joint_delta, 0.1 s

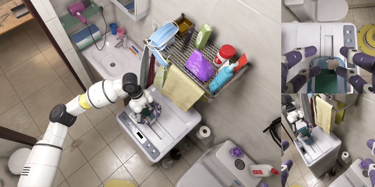R joints 105 68 -33 124 107 -99 125, 479 -400 1492, 72 37 -59, 48 -88 3, 202, tips 29 -117 235, 29 116 235, -29 116 235, -29 -116 235. L joints 84 19 -60 77 -82 96 -148, 759 19 1104, -10 -45 -89, -89 44 -12, 60, tips 29 43 235, 29 -43 235, -29 -33 232, -29 33 231. Torso joints 623. Camera 410 -55 2219, 39 16 -91, 41 -91 1

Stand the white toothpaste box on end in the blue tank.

R500499500500500499500500i500500500m500500500 L522509512494519526501501t500500500i500500500m500491503r500509503
